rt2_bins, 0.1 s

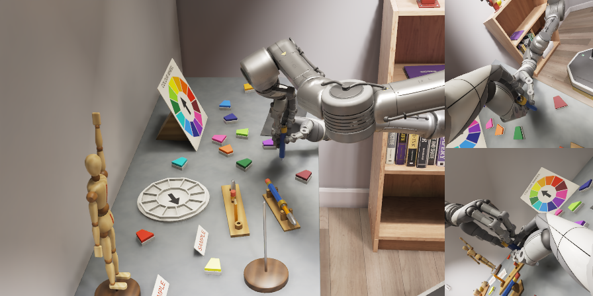R 639 18 103, 31 95 7, 94 -32 9, 8, tips 16 37 134, 25 61 136, 7 61 135, -11 60 131. L 640 23 141, 3 4 -100, 31 95 5, 27, tips 15 -28 134, 26 -72 135, 7 -71 135, -11 -44 67. Base. Camera 399 1544 1025, 22 -82 -52, -97 -23 -5

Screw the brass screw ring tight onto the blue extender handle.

0 128 128 128 128 128 128 255 128 128 128 128 128 128 128 128 128 128 128 128 128 128 128 127 128 165 188 128 128 128 128 128 128 128 128 128 128 128 128 128 128 128
